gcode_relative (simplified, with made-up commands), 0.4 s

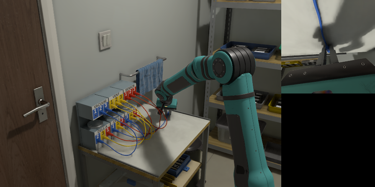R 813 -254 18, 33 -43 -84, 79 61 0, 12. Base. Camera -283 763 769, 74 -55 -39, -61 -79 -2

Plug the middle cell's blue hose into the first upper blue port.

G91 G1 X-9.9 Y12.7 Z51.3 A0.0 B0.1 C6.3 S0.5
